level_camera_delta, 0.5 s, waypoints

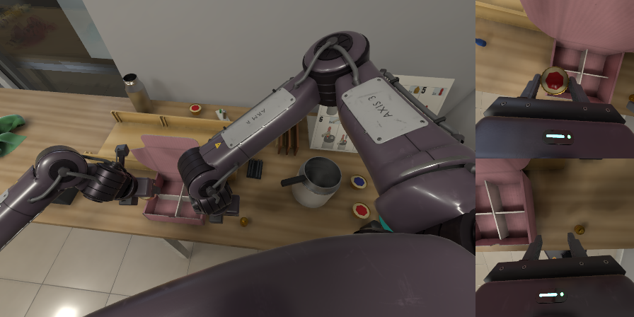R -49 609 219, 1 98 18, 100 0 -6, 52. L -275 585 273, 0 94 35, 100 0 -1, 57. Base. Head -18 56. Camera 1569, 0 83 56, 100 0 0

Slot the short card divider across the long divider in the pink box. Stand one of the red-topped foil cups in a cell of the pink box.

R635503476502496500513 L536520484500510499498 B501500500 E502501
